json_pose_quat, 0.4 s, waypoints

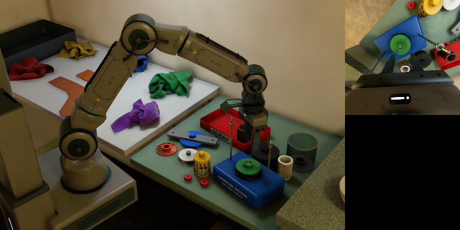R 478 -348 959, 1 -1 -100, 44 90 0, 43. Base. Camera -426 -1059 1792, 54 65 -54, 75 -66 -5
{"arm": {"position": [0.478, -0.348, 0.959], "rotation": [0.005, 0.226, 0.974, -0.002], "gripper": 0.043}, "base": [0.000, 0.000, 0.000]}

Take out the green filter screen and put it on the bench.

{"arm": {"position": [0.465, -0.350, 0.951], "rotation": [0.003, 0.227, 0.974, -0.002], "gripper": 0.044}, "base": [0.000, 0.000, 0.001]}
